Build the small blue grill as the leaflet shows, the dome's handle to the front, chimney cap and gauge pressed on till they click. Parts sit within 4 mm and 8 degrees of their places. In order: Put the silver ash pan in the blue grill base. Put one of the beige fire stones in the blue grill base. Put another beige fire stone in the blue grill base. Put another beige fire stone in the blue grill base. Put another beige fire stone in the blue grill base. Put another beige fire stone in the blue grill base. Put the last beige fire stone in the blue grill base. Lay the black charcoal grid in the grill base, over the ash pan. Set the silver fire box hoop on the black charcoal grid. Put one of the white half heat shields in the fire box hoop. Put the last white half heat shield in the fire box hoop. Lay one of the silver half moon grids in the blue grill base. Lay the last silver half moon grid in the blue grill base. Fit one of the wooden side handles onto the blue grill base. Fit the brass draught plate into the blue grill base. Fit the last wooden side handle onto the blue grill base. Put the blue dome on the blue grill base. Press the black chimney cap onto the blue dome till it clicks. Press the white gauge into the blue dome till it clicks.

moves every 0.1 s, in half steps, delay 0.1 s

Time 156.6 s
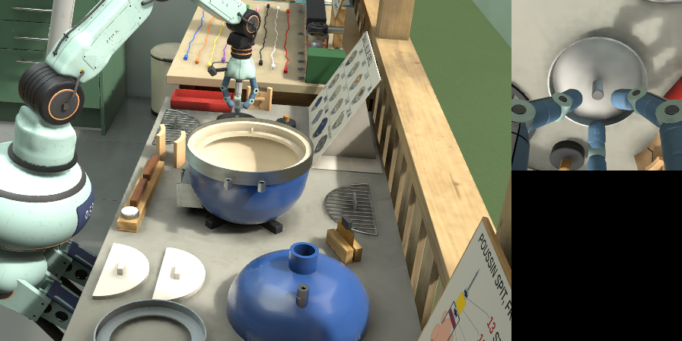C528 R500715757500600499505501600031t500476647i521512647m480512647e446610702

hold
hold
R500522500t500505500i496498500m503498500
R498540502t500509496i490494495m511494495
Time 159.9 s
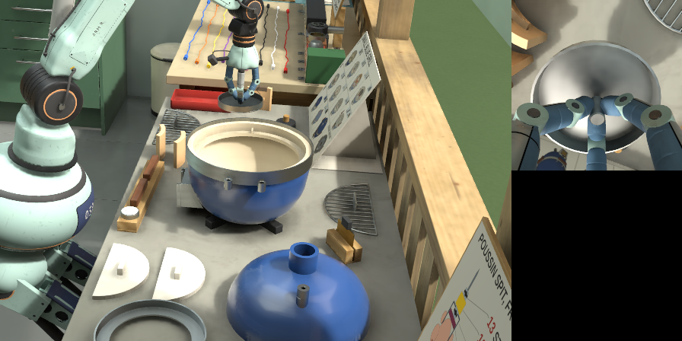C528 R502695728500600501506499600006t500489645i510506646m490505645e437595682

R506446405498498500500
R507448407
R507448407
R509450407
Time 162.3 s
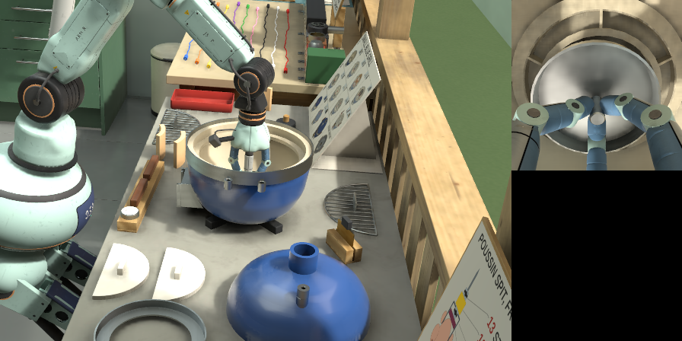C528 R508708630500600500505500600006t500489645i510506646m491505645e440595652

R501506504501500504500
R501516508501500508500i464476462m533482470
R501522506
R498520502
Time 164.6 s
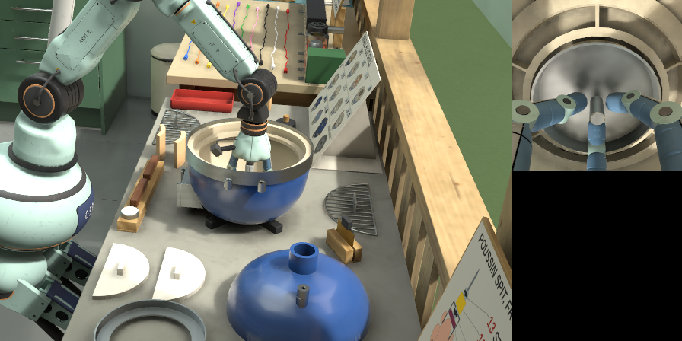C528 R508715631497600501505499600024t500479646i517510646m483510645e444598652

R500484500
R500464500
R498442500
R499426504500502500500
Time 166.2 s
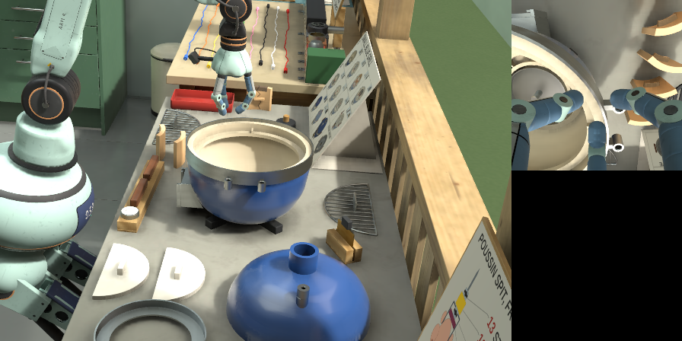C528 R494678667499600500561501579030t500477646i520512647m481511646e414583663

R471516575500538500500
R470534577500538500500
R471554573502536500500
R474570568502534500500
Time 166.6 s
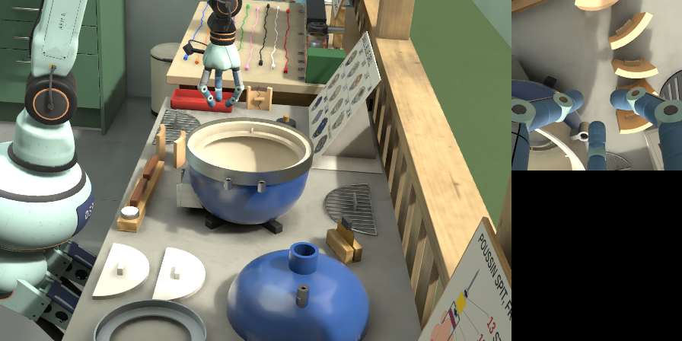C528 R488681684500600499581501558030t500477646i520512647m481511646e411582663

R477582559502532500500
R481586550502526500500
R485572538502518500500
R490554524500512500500
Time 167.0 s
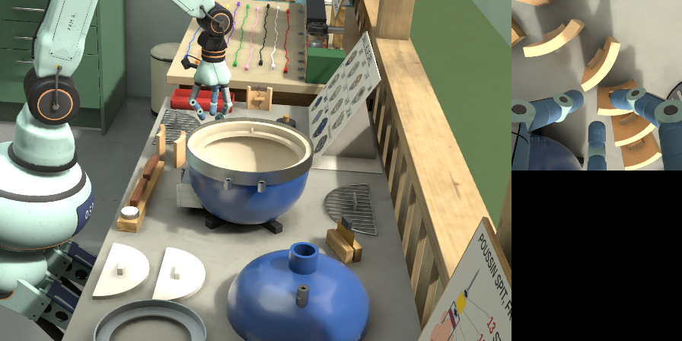C528 R483698697500600500592500538030t500477646i520512647m481511646e418584667

R494530511500508500500
R499512504
R500502500502500500500
hold
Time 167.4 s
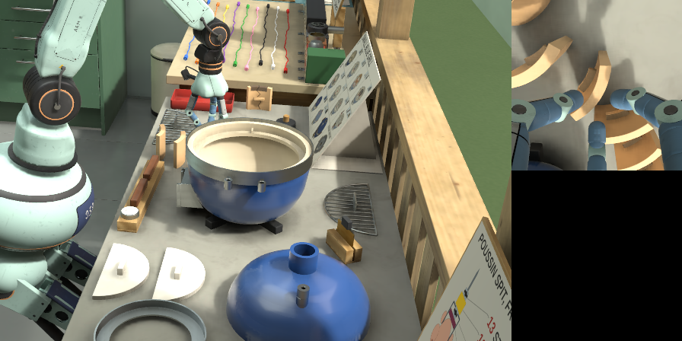C528 R481706700500600500595500532030t500477646i520512647m481511646e423586669

Rt500502500i498499500m501499500
R500514500t500505498i493496497m506496498
R502532502500498500500t500502500i498499500m501499500
R504538501t500507498i491495496m508495497
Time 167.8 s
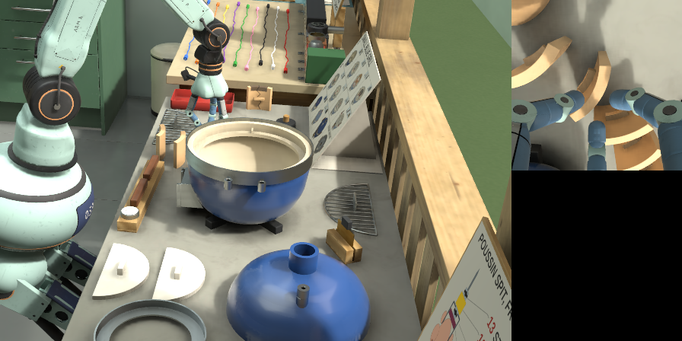C528 R481707700500600500595500532026t500479646i519511646m482511646e423586670

R502536502t500499501i502501501m498501501
R500522500
R500508500
Rt500498501
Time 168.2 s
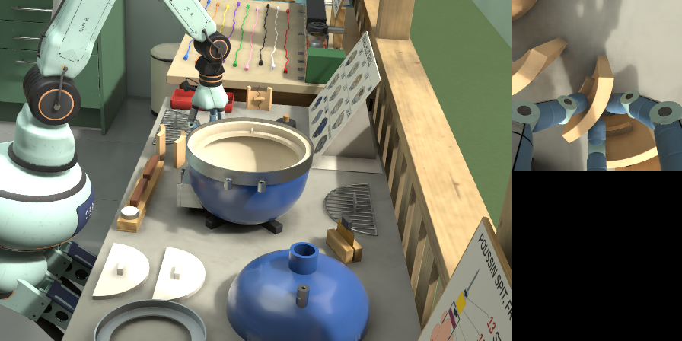C528 R482714701500600500594500533021t500481646i516509645m484509645e428588672

hold
Rt500503501i498499501m502499501
Rt500505500i492495501m508495501
Rt500506499
Rt500506500i495497500m505497500
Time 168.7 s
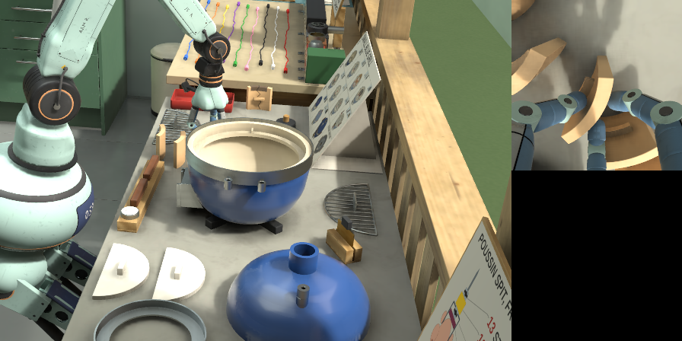C528 R482714701500600500594500533021t500481647i516509647m484509647e428588672

Rt500504498i495497497m505497497
Rt500517491i480488486m520489486
Rt500527482i468481472m531481472
Rt500531478i468479469m532479469
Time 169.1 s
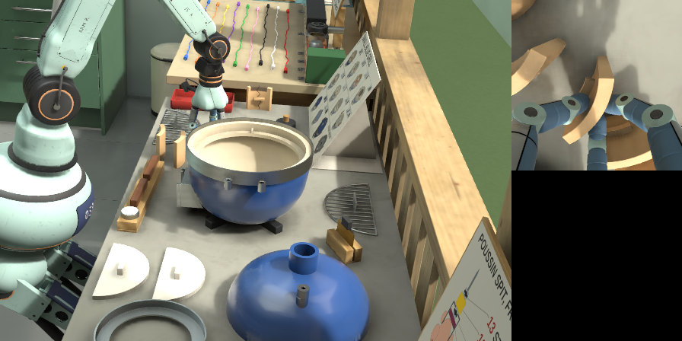C528 R482714701500600500594500533009t500484647i509507646m491507646e428588672

Rt500532477i474479472m525479474
Ri472479470m527479471
Rt500531478i471479469
R500498500
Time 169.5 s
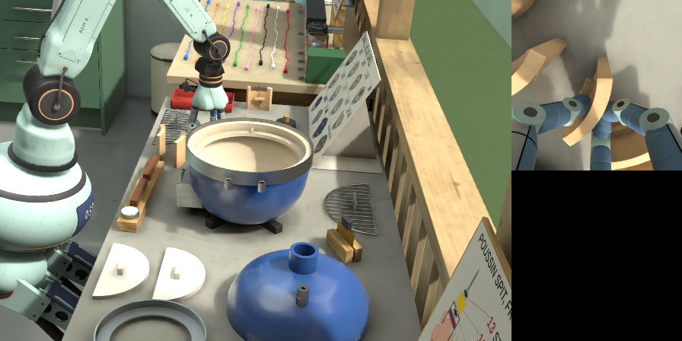C528 R482714701500600500594500533003t500486646i504507643m498507642e428588672

R502482498500498500500
R501458496500496500500
R504434489500488500500
R506414480502480502500
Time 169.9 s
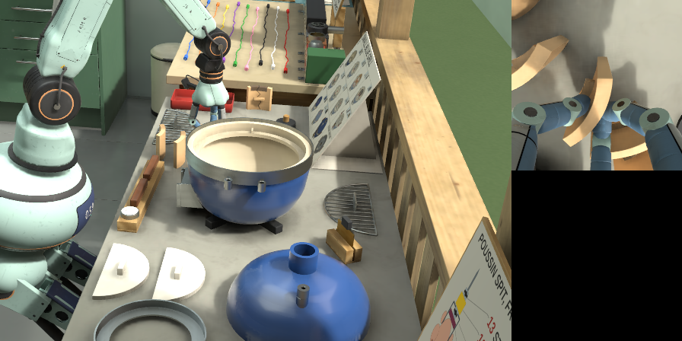C528 R482710700500600500594500534003t500486646i504507643m498507642e425587670

R509396472502474502500t500530479
R511382470502470500500
R510384468500468500500
R512392465500466502500
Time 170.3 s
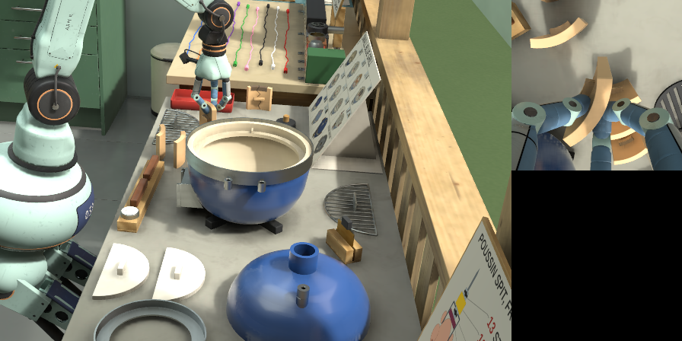C528 R484688695500600502586499551003t500486646i504507643m498507642e413583664

R516410456502460502500
R521428447502450502500
R519450441502444500500
R521468441502444500500
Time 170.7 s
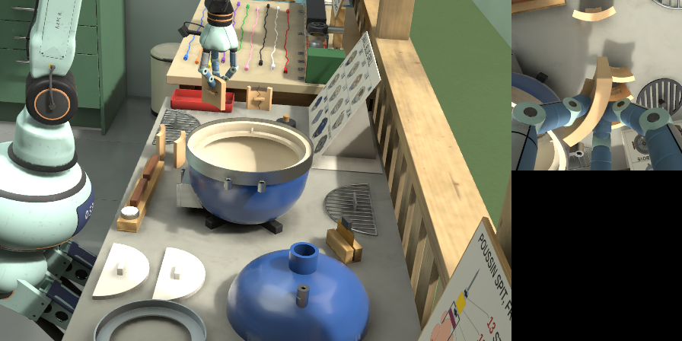C528 R487668685498600503566498575003t500486646i504507643m498507642e406581662

R521482441504442499500
R523492439504442499500
R523496437504440497500
R521498439504442497500
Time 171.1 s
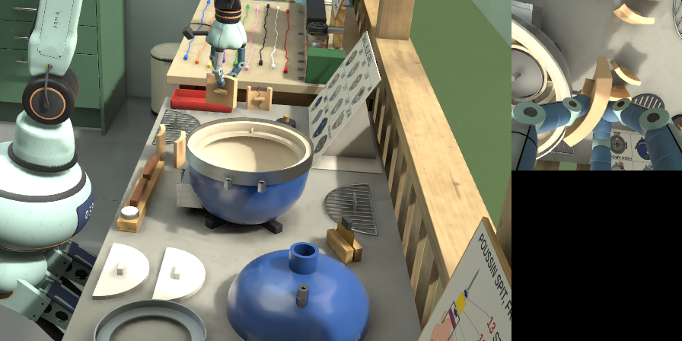C528 R491663672497600506528495596003t500486646i504507643m498507642e408582662

R521502439504440497500
R521510441504442497500
R521528441503444495500
R520550443503446495500
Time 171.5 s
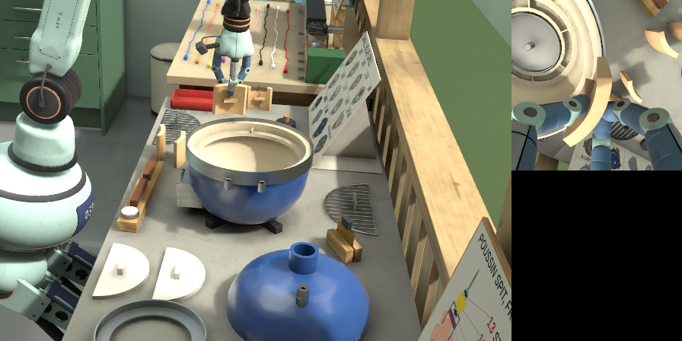C528 R496664659495600508485491598003t500486646i504507643m498507642e414583662

R516572456502458498500
R509592474502476498500
R504602491500490498500
R502598498
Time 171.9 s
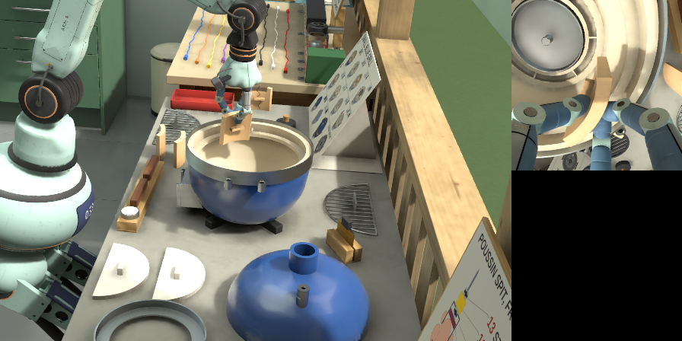C528 R499680649494599509456489589003t500486646i504507643m498507642e423586659

R500580500
R500558500
R498530500
R498510500
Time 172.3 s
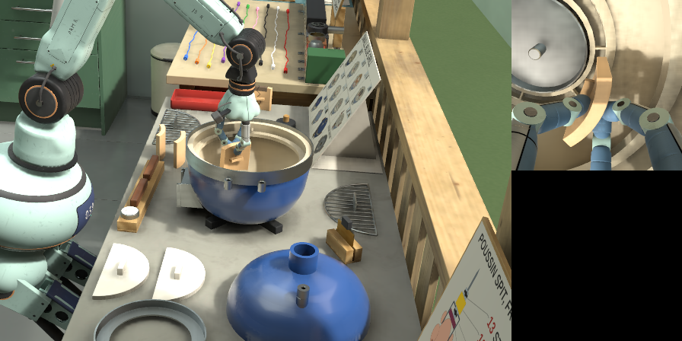C528 R499697649494599509455489588003t500486646i504507643m498507642e430589658

hold
hold
hold
R502502500500502502500
R502508500499506504500
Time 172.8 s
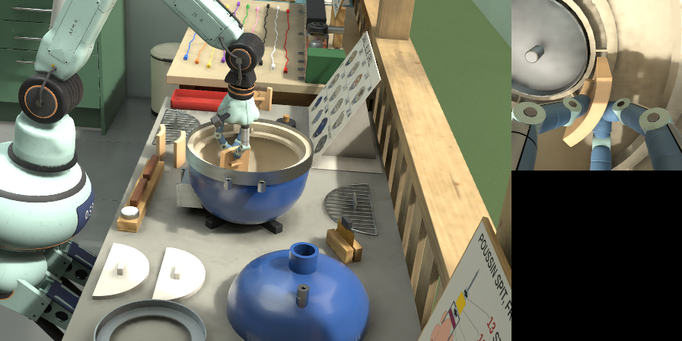C528 R499699649495599509455490589003t500486646i504507643m498507642e430589658

R502510498499508504500
R500510498
R500508498
R502506498
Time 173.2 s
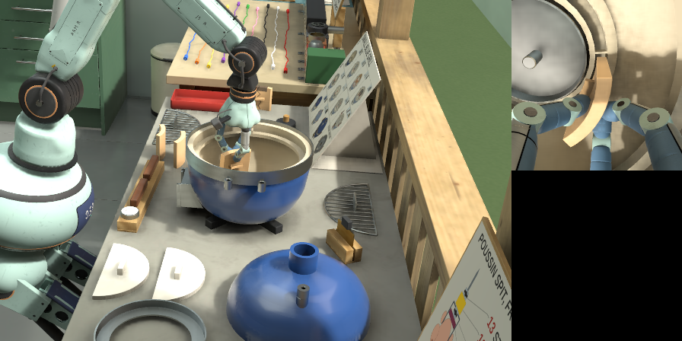C528 R499701648492599509458489590003t500486646i504507643m498507642e432590658

R502506498
R502504500
R500506500
R500508500
